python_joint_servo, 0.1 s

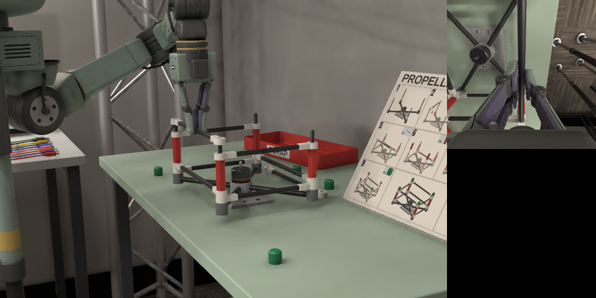R joints -6 109 67 114 -117 -102 -11, 449 -327 172, 0 0 -100, -97 22 0, 9. Torso joints 578. Base. Camera -239 -1395 389, 57 80 -21, 81 -58 -3
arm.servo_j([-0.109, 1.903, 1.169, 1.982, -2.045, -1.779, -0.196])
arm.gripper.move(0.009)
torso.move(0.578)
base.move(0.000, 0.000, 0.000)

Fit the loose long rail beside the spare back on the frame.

arm.servo_j([-0.110, 1.893, 1.180, 1.994, -2.032, -1.771, -0.200])
arm.gripper.move(0.000)
